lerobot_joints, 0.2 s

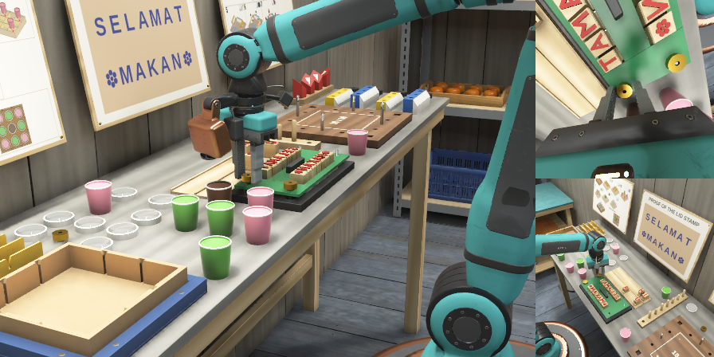R joints -3 -15 126 0 69 -66, 477 18 51, 0 0 -100, -93 36 0, 33. Camera -34 1165 455, 36 -88 -31, -93 -38 -1
{"j1.pos": -2.6, "j2.pos": -15.5, "j3.pos": 126.0, "j4.pos": -0.2, "j5.pos": 69.4, "j6.pos": -66.3, "grip.pos": 30}

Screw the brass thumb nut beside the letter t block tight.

{"j1.pos": -2.5, "j2.pos": -15.5, "j3.pos": 126.0, "j4.pos": -0.1, "j5.pos": 69.3, "j6.pos": -99.9, "grip.pos": 30}
